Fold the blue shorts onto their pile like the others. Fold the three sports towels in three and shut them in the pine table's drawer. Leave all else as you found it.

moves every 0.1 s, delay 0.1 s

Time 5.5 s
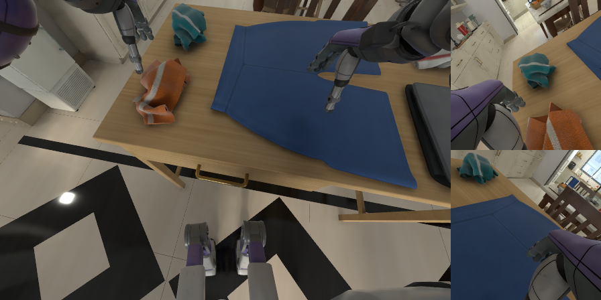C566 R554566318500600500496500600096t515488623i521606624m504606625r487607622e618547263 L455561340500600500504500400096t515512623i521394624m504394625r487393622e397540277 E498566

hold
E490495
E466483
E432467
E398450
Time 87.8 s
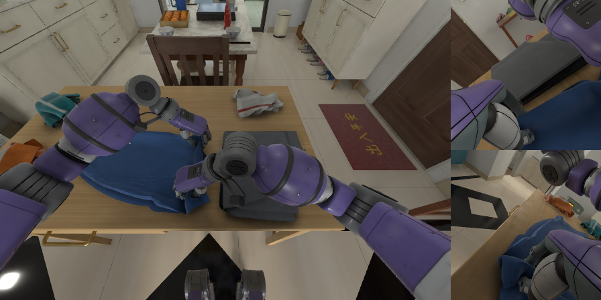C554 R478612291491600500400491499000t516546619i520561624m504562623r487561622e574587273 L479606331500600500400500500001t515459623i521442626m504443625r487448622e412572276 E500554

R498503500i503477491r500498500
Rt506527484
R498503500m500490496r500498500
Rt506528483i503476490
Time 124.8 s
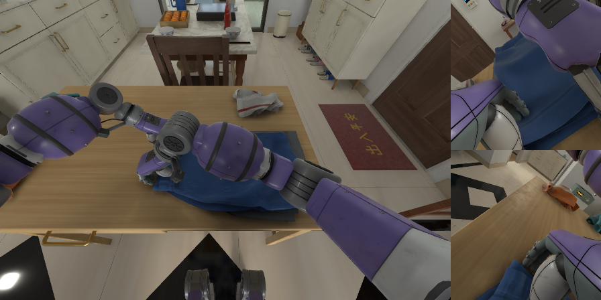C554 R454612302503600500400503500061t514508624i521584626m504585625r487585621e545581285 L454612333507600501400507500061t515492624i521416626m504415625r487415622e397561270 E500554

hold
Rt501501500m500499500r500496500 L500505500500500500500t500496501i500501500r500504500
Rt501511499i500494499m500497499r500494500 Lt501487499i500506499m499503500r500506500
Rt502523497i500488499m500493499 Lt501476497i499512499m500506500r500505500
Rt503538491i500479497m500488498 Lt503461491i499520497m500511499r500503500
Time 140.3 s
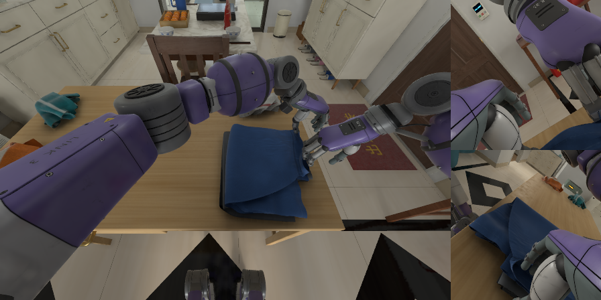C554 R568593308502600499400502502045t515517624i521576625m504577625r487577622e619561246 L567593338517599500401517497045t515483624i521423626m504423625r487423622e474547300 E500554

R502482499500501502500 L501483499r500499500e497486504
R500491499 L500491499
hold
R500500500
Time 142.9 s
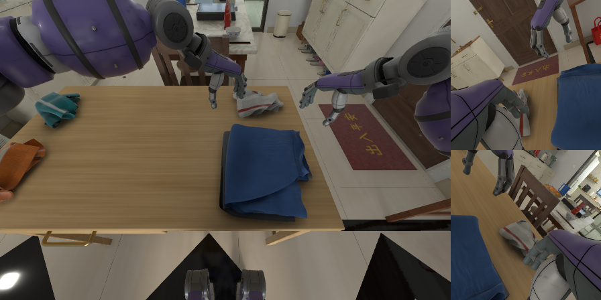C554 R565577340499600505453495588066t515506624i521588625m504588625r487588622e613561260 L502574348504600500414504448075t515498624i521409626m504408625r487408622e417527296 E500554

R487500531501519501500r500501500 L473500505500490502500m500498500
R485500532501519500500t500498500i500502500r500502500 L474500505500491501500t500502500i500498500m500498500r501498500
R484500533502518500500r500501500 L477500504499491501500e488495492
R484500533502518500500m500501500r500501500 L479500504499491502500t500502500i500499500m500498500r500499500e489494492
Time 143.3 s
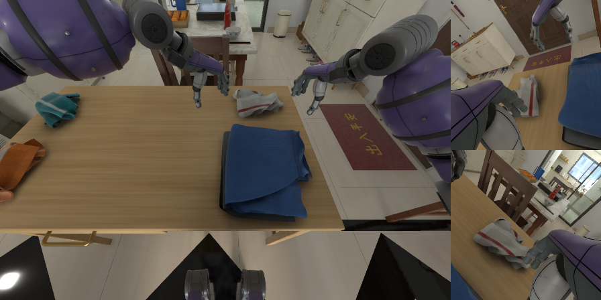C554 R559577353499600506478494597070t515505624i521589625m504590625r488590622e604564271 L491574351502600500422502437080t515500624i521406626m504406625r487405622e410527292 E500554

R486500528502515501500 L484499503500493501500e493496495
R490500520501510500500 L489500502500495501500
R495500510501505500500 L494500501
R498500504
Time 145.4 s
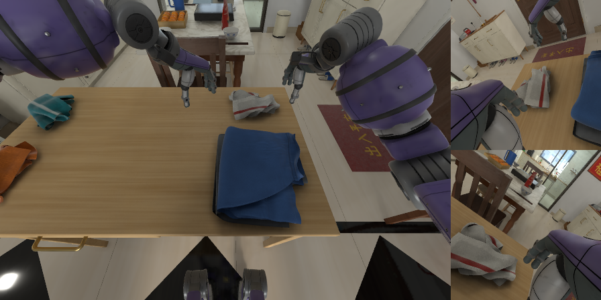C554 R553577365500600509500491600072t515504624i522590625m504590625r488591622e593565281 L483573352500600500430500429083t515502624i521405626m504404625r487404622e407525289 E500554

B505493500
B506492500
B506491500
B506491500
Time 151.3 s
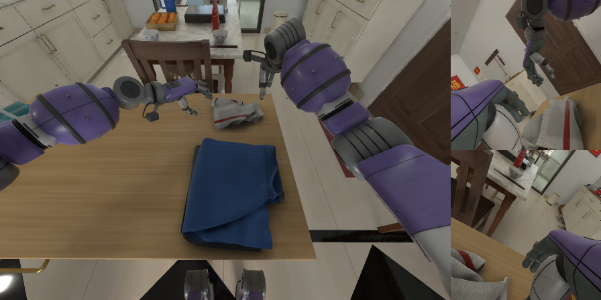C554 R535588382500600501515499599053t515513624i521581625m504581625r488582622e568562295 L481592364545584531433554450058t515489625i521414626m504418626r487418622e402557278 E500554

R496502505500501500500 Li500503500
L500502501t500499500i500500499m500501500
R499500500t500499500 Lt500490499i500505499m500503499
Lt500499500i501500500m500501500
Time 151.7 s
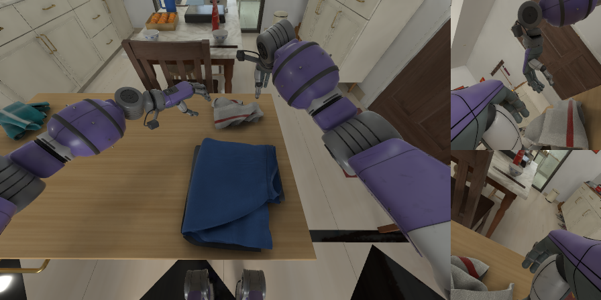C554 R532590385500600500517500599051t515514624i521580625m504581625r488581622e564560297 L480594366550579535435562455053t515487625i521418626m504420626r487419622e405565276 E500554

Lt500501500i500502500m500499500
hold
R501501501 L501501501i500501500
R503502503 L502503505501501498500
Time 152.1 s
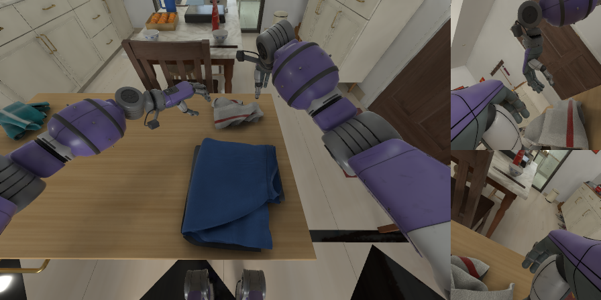C554 R532590385500600500517500599051t515514624i521580625m504581625r488581622e564561297 L480594366550579535435561455051t515486624i521420625m504420625r487419622e405565276 E500554

R504503506500498500500t500501500m500499500r500499500 L504506508502501497500t500501500
R506505508 L504509511503501496500
R506506508501497501500t500502500i500499500 L506509512503502496500
R506507507501497501500t500508500i500495500m500498500r500499500 L507509512503502495500
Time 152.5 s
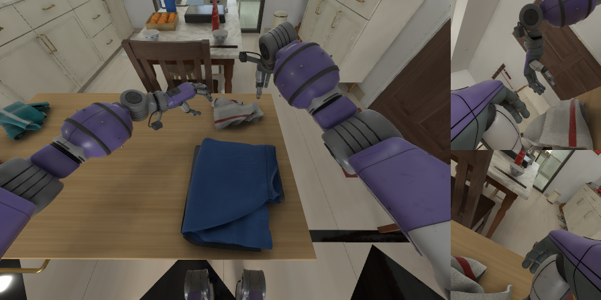C554 R534592387500600500515500599050t515514624i521580625m504580625r488580622e564560297 L482597370554576537437566458052t515486624i521420625m504420625r487419622e409569277 E500554

R506509507500497500500t500503500i500498500m500499500r500499500 L507508512503502495500
R504510506500497500500t501509499i500495500m500497500 L506508511503502496500
R503510505500497500500t500497500i500501500m500499500r500499500 L507508509503501496500
R503511504 L508508508502501497500
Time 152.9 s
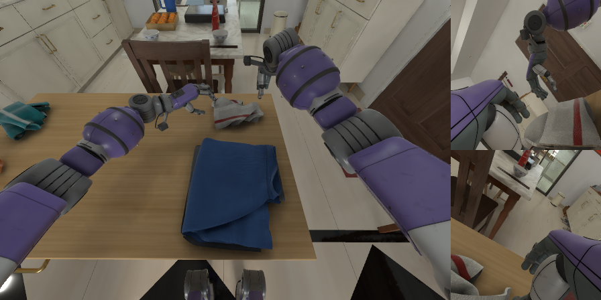C554 R536595390499600500511500599040t515521624i521576625m504578625r488579622e564560297 L485600375560570538440571463052t515487624i521420625m504420625r487419622e419574280 E500554

R502513504500499500500 L509507507
R501515504 L509505507501500499500
R501516503r500499500 L508505505
R500516502 L510504504
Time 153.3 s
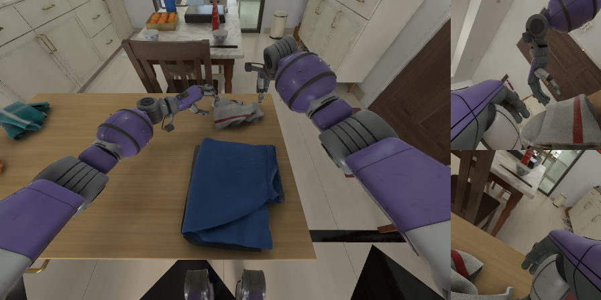C554 R537601391500600500509500600046t515516624i521577625m504578625r488579622e562560297 L488602377562568539442574464052t515487624i521420625m504420625r487419622e426576282 E500554

R500515501 L511502502
R500514500 L513501501e504498504
R500513500 L514500500
R500512500 L515500500
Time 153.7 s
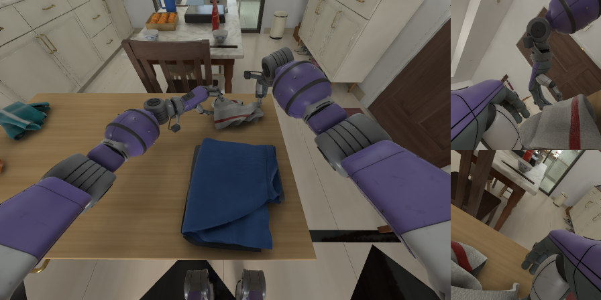C554 R537607392500600500509500600046t515516624i521577625m504578625r488578622e561562297 L493603378562568539442573464052t515487624i521420625m504420625r487419622e429576284 E500554

R500511500 L515500500
R500508500 L512500500
R500505500 L507500500
hold
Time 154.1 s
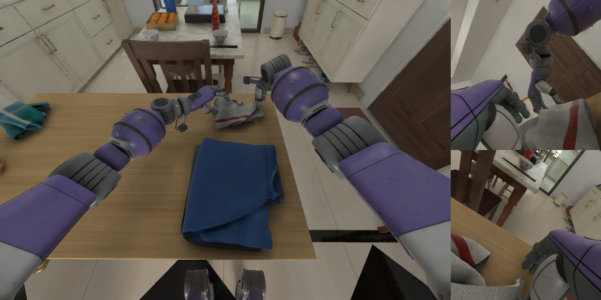C554 R537610392500600500509500600046t515516624i521577625m504578625r488578622e560563296 L498603378562568539442573464052t515487624i521420625m504420625r487419622e431576285 E500554

hold
L500500500
hold
L499500500
L497501500499500501500
L494502501
L492503501499500502500
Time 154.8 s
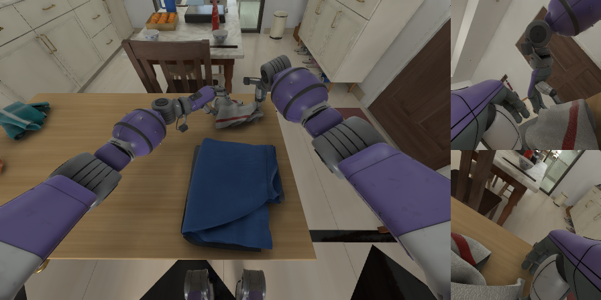C554 R537611392500600500509500600046t515516624i521577625m504578625r488578622e560563296 L498604378562568539442573464052t515487624i521420625m504420625r487419622e431576285 E500554

L491504501499500502500
L490504500499500502500
L489503500
L488503500
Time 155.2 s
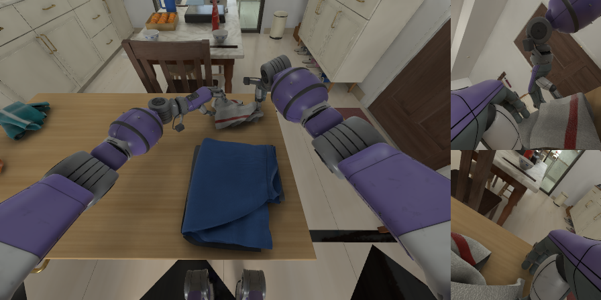C554 R537611392500600500509500600046t515516624i521577625m504578625r488578622e560563296 L495605378560570538440571463052t515487624i521420625m504420625r487419622e430575285 E500554

L491503500
L495502500
L500501500
L503501500
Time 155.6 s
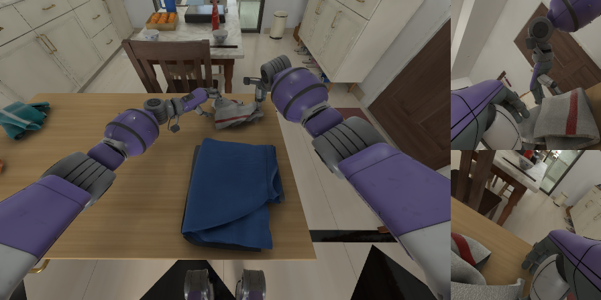C554 R537611392500600500509500600046t515516624i521577625m504578625r488578622e560563296 L491606378560571537440571463052t515487624i521420625m504420625r487419622e429575284 E500554

L508501500
L512500500
L513500500
L511500500
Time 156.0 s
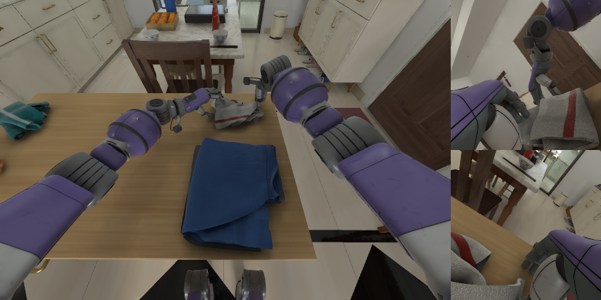C554 R537611392500600500509500600046t515516624i521577625m504578625r488578622e560563296 L494606378560571537440571463052t515487624i521420625m504420625r487419622e430576285 E500554

L508500500
hold
hold
hold
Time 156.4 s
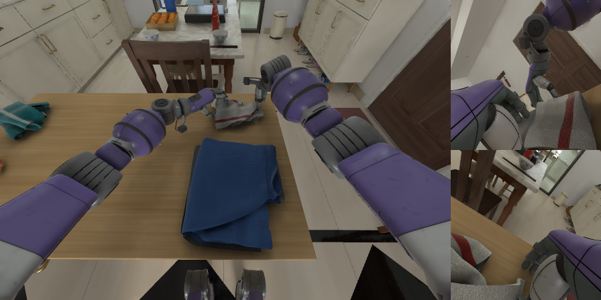C554 R537611392500600500509500600046t515516624i521577625m504578625r488578622e560563296 L497606378560571538440571463052t515487624i521420625m504420625r487419622e432576285 E500554

R500501500 Lt500499500r500502500
R500503500 L500499500t500497500i500503500m500503500r500503500
R500505500 Lt501488499i500506500r500506500
R500505500t500501500i500499500r500498500 L499499499t502475495i500514498m500507498
R500504500500499499500m500499500r500499500 L499499499t503462488i499522495m500512497r500506500
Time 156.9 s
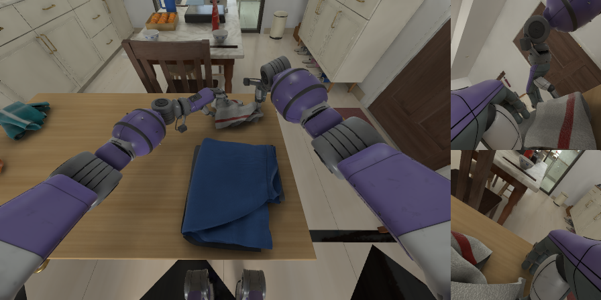C554 R537612392500600500509500600046t515516624i521577625m504578625r488578622e560563296 L497606378560571538440571463046t515483624i521422625m504422625r487422622e432576285 E500554

R500504500 Li499519495m500512497r500506500
Lt501489497i500509498m500509499r500508500
Lt499507505i500499502m500504501r500508500
Lt498512506i500498502r500507500
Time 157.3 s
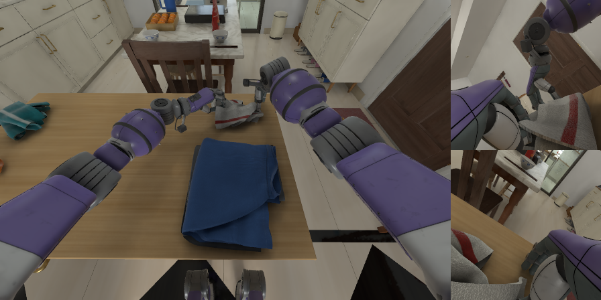C554 R537612392500600500508500600045t515516624i521577625m504577625r488577622e559563297 L497606378560571538440571463000t517451615i520441622m504434622r487430622e431576285 E500554

Ri500499500r500496500 L500500500t499511505i500497502m500500502r500504500
Rt501511498i500494499m500497499r500494500 Lt499513503i500494501m500496501r500498500
Rt500502500i500498500m500498500r500498500 Lt499516503i501490501m500493501r500492500
Rt501509499i500495500m500498500r500497500 Lt499516502i501490501m500493500r500491500
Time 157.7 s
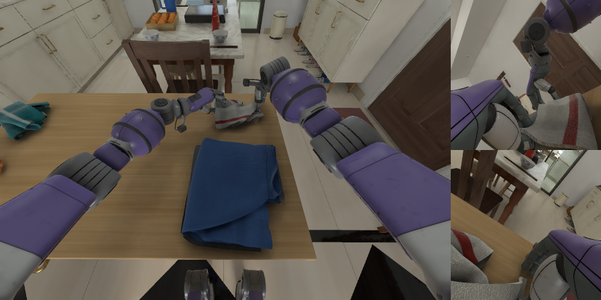C554 R537612392500600500508500600043t515517624i521575625m504576625r488574622e559563297 L497606378560571538440571463012t516464622i520438624m504435625r487436622e431576285 E500554

Rt502520496i500489498m500494499r500497500 Lm500495501
Rt500503500i500498500m500499500r500499500 Lt500505501
Rt500495501i500504500r500503500
Rt499486503 L500500500
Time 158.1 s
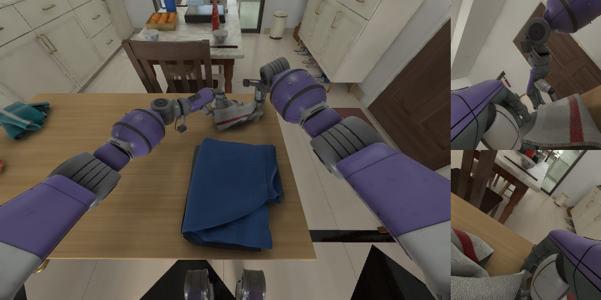C554 R537612392500600500508500600022t516531622i521566624m504571624r488570622e559563296 L497606378560571538440571463036t515479624i521428625m504427625r487427622e431576285 E500554

Rt499487502
Rt499489501
Rt500497501i500498501m500498501r500497500 Lt500497500i500502500m500503500r500503500
Rt500504500i500499500m500499500r500495500 Lt500493499m500502499r500506500
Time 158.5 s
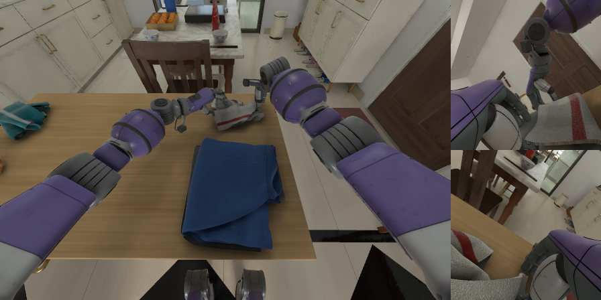C554 R537612392500600500508500600037t515522624i521573625m504573625r488574622e559563296 L497606378560571538440571463037t515479625i521428625m504427626r487427622e431576285 E500554

Rt501517497i500492499m500496499 L500500499t501483497i499507499m500505499
R500504499t501504499i500497499m500498499 Lt502476493i499512497m500507498r500504500
Rt502514497i500491498m500495499r500496500 L500501500t501484496i499509498m500505499r500503500
Rt500493502i500503501m500500501r500502500 Lt500496499i500504500m500503500r500504500
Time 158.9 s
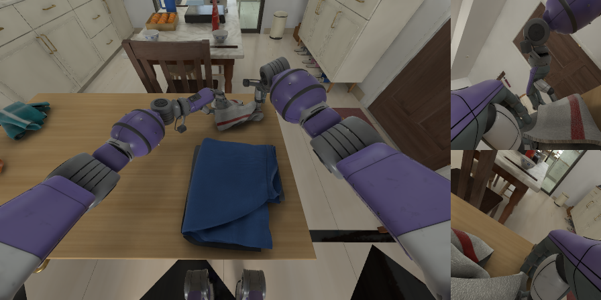C554 R537612392500600500508500600025t515529623i521568625m504570625r488569622e559563296 L497606378560571538440571463016t516464622i521435624m504432625r487433622e431576285 E500554

Rt500492502i500503501m500501501 Lt499506502i500498501r500504500
Rt500488502 Lt499508503r500504500
Rt500495501i500499500m500498500r500498500 Li500498501m500501500
Rt500505499i500496499r500493500 Lt500505502i500498501r500500499
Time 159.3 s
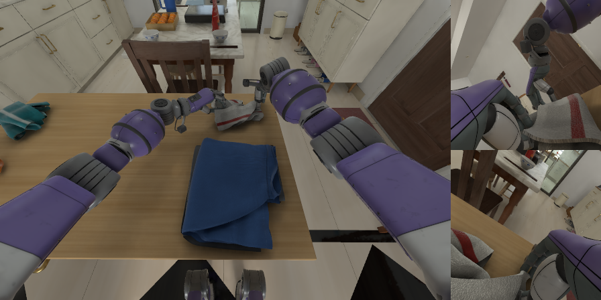C554 R537612392500600500508500600028t515527624i521570625m504570625r488571622e559563296 L497606378560571538440571463011t516462621i520437624m504435625r487437622e431576285 E500554

Rt501517496i500491498m500495498 L500500500t500507502i501497501m500499501r500497500
Rt502526492i500487497m500494498 Lt500509502i501497501m500498501r500494500
Rt502521493m500494498
Rt501508498i500495499m500497500r500498500
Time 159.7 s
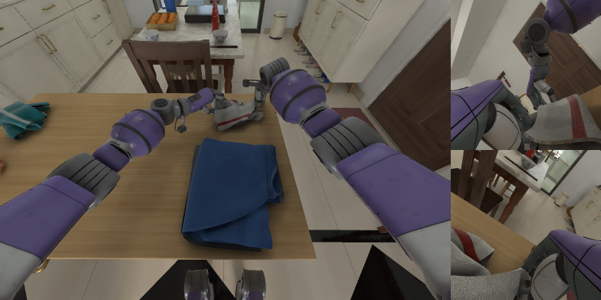C554 R537613392500600500508500600010t516539621i521562624m504565624r488564622e559563296 L497606378560571538440571463020t515469624i521434625m504434625r487435622e431576285 E500554

Rt500499501i500498500r500497500 Lm500499500
Rr500497500 Lt500495499i500502499m500501499r500506500
R500501499t500497502i500498500r500497500 L500500499t500489498i499505499m500503499r500507500
Rt500496502i500500501 Lt501484496i499508498m500504499
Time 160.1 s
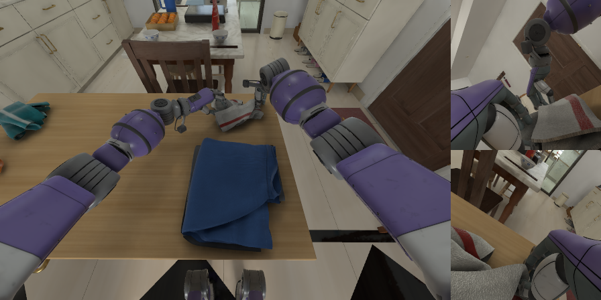C554 R537613392500600500508500600004t516543620i521561624m504563624r488562622e559564296 L497606378560571538440571463024t515473625i521434625m504433625r487433622e431576284 E500554

Rt500494503m500500501r500498500 Lt502480493i499511497m500506498
Rt500494502i500501500 Lt501487495r500502500
Rt500500501i500498499m500498500r500498500 Lt502484493i500510497m500506498
Rt501506498i499494498m500496499 Lt502487494i500509497m500505499r500502500
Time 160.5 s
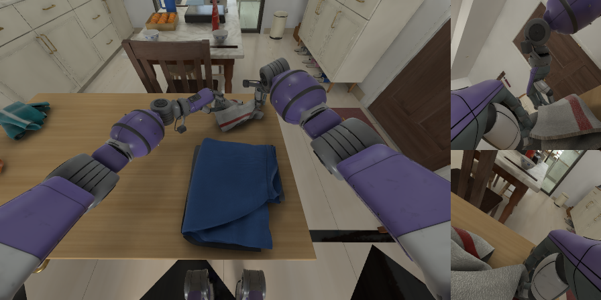C554 R537612392500600500508500600006t516540622i521561625m504563625r488559622e560564296 L497606377560571538440571463000t516454619i520443623m504439623r487439622e430576284 E500554

Rt502516493i499488496m500493497 L500501499t503478488i500515494m500507498
Rt504529484i499481492m500490496 Lt504478487i499518492m500507498r500503500
R501502499t505531482i499479491m500490496r500499500 L500501499t504478487i498519492m500507498r500503500
Lt499515507i499497502m500496504
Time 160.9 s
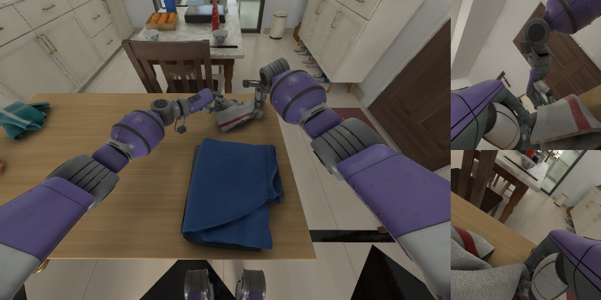C554 R537613391500600500508500600000t515543621i521558624m504559623r488558622e560564296 L497606377560571538440571463000t516448617i522443624m504445622r487442622e430577284 E500554

Rt505530482i499479491m501490496r500498500 Lt500514507i502500501m500498503
R500501500t506530482i500477490 Li505502501
R500500500t506531482m501489496r500498500 Lt501499500i501504499m500501500r500503500
Lt503477490i499512495m500506497
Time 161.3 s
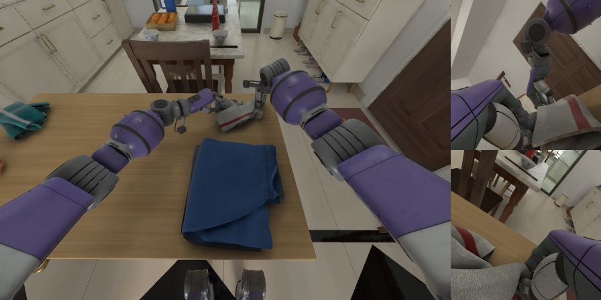C554 R537613391500600500508500600000t515545621i520559624m504558624r488556622e560564296 L497606377560571538440571463002t515460624i521442625m504444625r487444622e430577284 E500554

Rt505532481i499476489m501488495r500498500 Lt505463479i499520490m501511494r500503500
Lt506465478i499520489m501511494
Lt506469480i500521490m501509496
Rt505531482i499476490 Lt501512504i502500501m500497502r500497500
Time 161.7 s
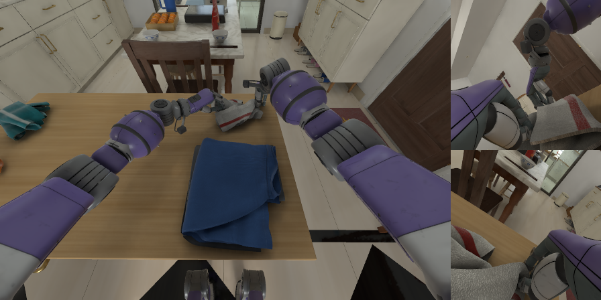C554 R537613391500600500508500600000t516545621i521560625m503558624r488554622e560564296 L497606377560571538440571463000t514450620i519444624m504448623r487447622e430577284 E500554

Rt505529483i499477490m501489495 Li500501501
Rt504527485i499478491m501490496
Rt503525487i498479492r500499500 Li500501500e503503499
Rt502520490i495481493m501498500r500498500 Le507507497
